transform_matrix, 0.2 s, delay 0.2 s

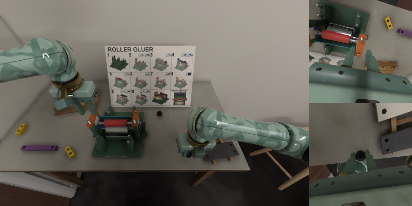R 344 -131 47, 0 0 -100, 10 -100 0, 26. L 447 236 172, 0 0 -100, -1 100 0, 30. Base. Head 0 49. Camera 166 -1 536, 66 0 -75, 0 -100 0
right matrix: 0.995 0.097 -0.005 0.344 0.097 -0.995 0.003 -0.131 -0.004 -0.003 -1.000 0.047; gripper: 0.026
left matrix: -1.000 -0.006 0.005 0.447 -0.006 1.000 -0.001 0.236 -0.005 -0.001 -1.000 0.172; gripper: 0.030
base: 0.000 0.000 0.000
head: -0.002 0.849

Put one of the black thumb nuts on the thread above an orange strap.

right matrix: 0.790 0.614 -0.005 0.372 0.614 -0.790 -0.002 -0.057 -0.006 -0.002 -1.000 0.110; gripper: 0.000
left matrix: -1.000 -0.006 0.002 0.470 -0.006 1.000 -0.001 0.291 -0.002 -0.001 -1.000 0.180
